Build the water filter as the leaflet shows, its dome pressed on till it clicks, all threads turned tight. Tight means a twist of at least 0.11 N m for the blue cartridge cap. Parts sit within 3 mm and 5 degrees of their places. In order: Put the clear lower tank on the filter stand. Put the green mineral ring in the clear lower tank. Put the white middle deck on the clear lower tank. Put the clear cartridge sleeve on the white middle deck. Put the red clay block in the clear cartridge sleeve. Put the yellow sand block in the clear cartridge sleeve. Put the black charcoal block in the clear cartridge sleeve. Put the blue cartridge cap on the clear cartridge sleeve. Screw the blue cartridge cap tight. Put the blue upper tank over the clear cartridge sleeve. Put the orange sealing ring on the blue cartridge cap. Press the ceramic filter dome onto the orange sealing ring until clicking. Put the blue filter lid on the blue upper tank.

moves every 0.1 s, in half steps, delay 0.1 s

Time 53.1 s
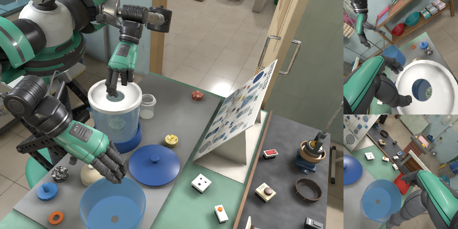C542 R468634347500600500599500483096t515488623i521606624m504606625r487607622l472604602e373629359 L472633427499600496522504597064t515492625i524414625m506413625r490459565l479460559e498622526

L573512601504466500500e491504610
L561536599504466500500e480510615
L544564590504468500500
L527586573504472500500
L513608551504482500500
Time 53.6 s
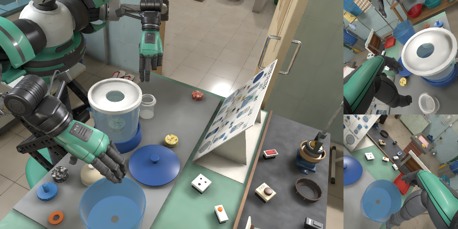C542 R468634347500600500599500483096t515488623i521606624m504606625r487607622l472604602e373629359 L490639453500600498492502600064t515492625i524414625m506413625r490460566l478461560e495625556

L504614533502490499500
L499600518
L499572507
L498538501
hold
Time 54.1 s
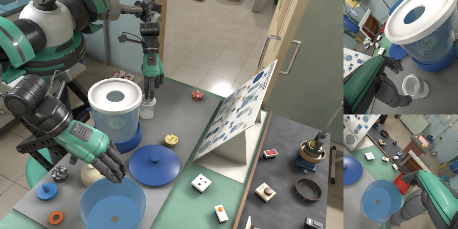C542 R468634347500600500599500483096t515488623i521606624m504606625r487607622l472604602e373629359 L492665462500600500482500598064t515492625i524414625m506413625r490460566l478461560e487633569

hold
L500498500
L500502500
L502514499
L502528499499500503500t500498500i500502500m500502500
